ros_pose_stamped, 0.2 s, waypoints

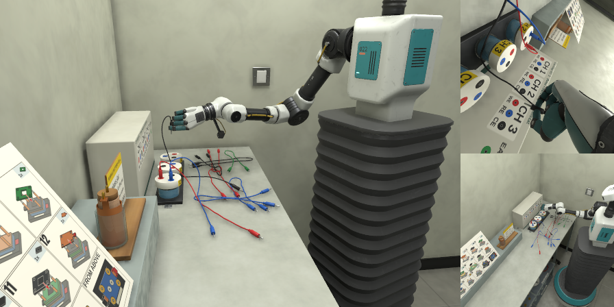R 563 -447 204, 81 -56 -18, 57 82 -3, 0, tips 17 36 107, 19 55 109, 7 45 62, -10 44 56, -22 42 51. Base. Camera 896 735 512, -42 -85 -33, -90 45 0
pose: {position: {x: 0.5635, y: -0.4467, z: 0.2044}, orientation: {x: 0.218, y: 0.736, z: -0.201, w: 0.608}}
gripper: {position: 0.0000}
thumb: {thumb_x: 0.0173, thumb_y: 0.0361, thumb_z: 0.1065}
index: {index_x: 0.0185, index_y: 0.0554, index_z: 0.1086}
middle: {middle_x: 0.0068, middle_y: 0.0451, middle_z: 0.0622}
ring: {ring_x: -0.0099, ring_y: 0.0438, ring_z: 0.0557}
little: {little_x: -0.0218, little_y: 0.0422, little_z: 0.0505}
base: {forward: 0.0000, left: 0.0000, turn_left: 0.000}

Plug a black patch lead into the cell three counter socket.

pose: {position: {x: 0.6088, y: -0.4130, z: 0.1645}, orientation: {x: 0.222, y: 0.751, z: -0.173, w: 0.597}}
thumb: {thumb_x: 0.0214, thumb_y: 0.0606, thumb_z: 0.0886}
index: {index_x: 0.0248, index_y: 0.0323, index_z: 0.0896}
middle: {middle_x: 0.0068, middle_y: 0.0463, middle_z: 0.0608}
ring: {ring_x: -0.0099, ring_y: 0.0438, ring_z: 0.0556}
little: {little_x: -0.0214, little_y: 0.0413, little_z: 0.0509}
base: {forward: -0.0001, left: -0.0005, turn_left: 0.000}
